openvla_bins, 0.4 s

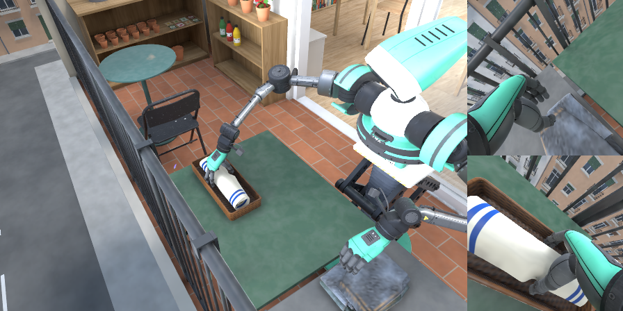R -51 94 1460, 22 66 72, -83 52 -22, 88, tips 15 -5 125, 24 99 126, 7 96 126, -10 40 64, -22 39 59. L 353 307 1001, 0 75 66, 93 -23 27, 35, tips 15 -22 125, 21 -71 125, 4 -72 126, -12 -72 122, -27 -74 109. Base. Camera 1093, -8 -73 -68

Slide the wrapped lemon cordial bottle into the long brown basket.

126 102 105 128 127 129 238 128 129 128 128 128 128 128 129 127 128 127 128 128 128 128 128 128 128 128 128 128 93 128 128 128 128 128 128 128 128 128 128 128 128 128 128 128 128 128 128
